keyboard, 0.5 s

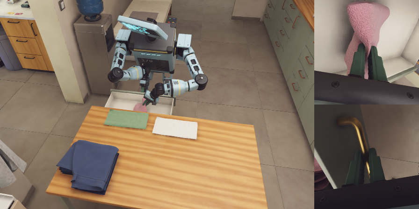R -129 1315 1498, -11 80 -59, 13 60 79, 10. L -100 1254 1305, -56 83 9, -81 -56 14, 7. Base. Camera 2033, 0 69 72, 100 0 0

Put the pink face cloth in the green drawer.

R> x9 L> d12 s2 x3
